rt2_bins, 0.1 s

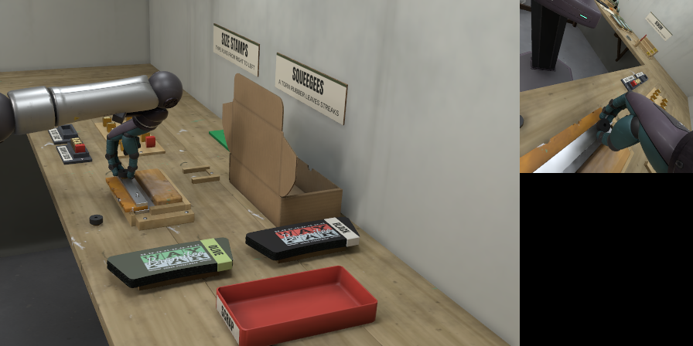R 584 39 65, 0 0 -100, -72 69 0, 22, tips 14 27 125, 25 64 127, 6 65 125, -10 43 56, -22 41 51. Base. Camera 684 -1385 631, 14 92 -37, 99 -13 4

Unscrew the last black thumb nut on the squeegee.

0 128 128 128 127 129 84 170 129 127 127 127 132 127 128 130 127 128 128 129 128 128 128 128 128 128
